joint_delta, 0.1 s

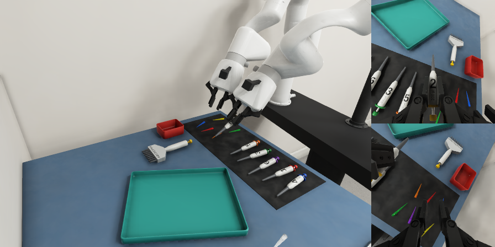R joints 25 7 1 135 10 2 -33, 574 -94 108, 52 26 -81, 69 -69 22, 22. L joints 22 14 15 119 -74 35 128, 574 37 113, 70 11 -71, 43 -86 28, 15. Camera 970 611 464, -32 -81 -49, -93 36 1

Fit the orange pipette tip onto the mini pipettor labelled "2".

R450532592545578354534500 L443477490504592402460485
